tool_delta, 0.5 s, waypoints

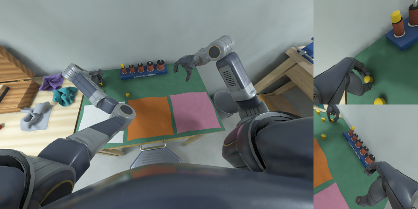R 140 432 431, 0 100 0, -61 0 79, 70, tips 15 4 125, 24 89 125, 6 89 125, -10 40 66, -22 39 59. L -384 554 471, 0 100 0, 21 0 -98, 16, tips 15 -30 125, 24 -61 125, 6 -60 125, -10 -40 66, -22 -39 59. Base. Head -8 61. Camera 1394, 0 87 49, 100 0 0

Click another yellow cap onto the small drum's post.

R500501500500500500501t500500500i500500500r500500500l500500500 L500500500500500500484t503468487i498515494m499515493r500500495l501499495 B500500500
